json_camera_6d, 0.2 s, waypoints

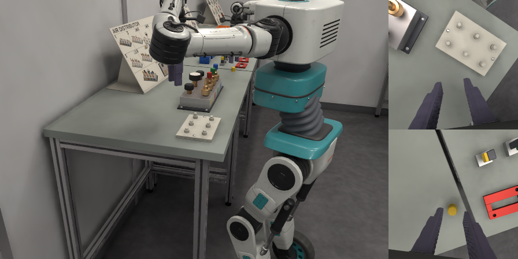R 208 -363 1858, -2 90 43, 69 -30 66, 38. L -64 -166 1183, -2 90 44, 44 40 -80, 40. Base. Camera 1390, 2 -90 -43
{"right": {"position": [0.208, -0.363, 1.858], "rotation": [-0.722, -0.313, 0.618, 0.692, -0.296, 0.659], "gripper": 0.038}, "left": {"position": [-0.064, -0.166, 1.183], "rotation": [0.898, -0.175, 0.403, 0.439, 0.402, -0.803], "gripper": 0.040}, "base": [0.000, 0.000, 0.000]}

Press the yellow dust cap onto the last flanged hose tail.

{"right": {"position": [0.208, -0.362, 1.858], "rotation": [-0.724, -0.313, 0.615, 0.689, -0.304, 0.657], "gripper": 0.038}, "left": {"position": [-0.099, -0.132, 1.110], "rotation": [0.898, -0.164, 0.407, 0.438, 0.400, -0.805], "gripper": 0.040}, "base": [0.000, 0.000, 0.000]}
